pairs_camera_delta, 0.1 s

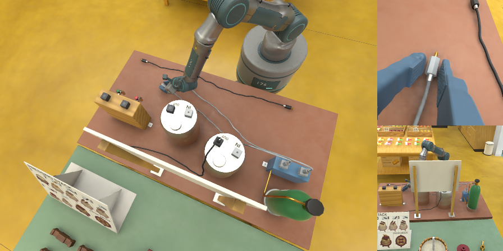R -136 -245 1122, -52 -17 83, 60 -77 22, 25. Base. Camera 980, -9 -33 -94

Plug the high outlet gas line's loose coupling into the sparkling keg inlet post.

position x=-2 y=+2 z=+1 rotation rx=-0.1 ry=+0.1 rz=-0.1 | base forward=+0 left=+0 turn_left=+0.0
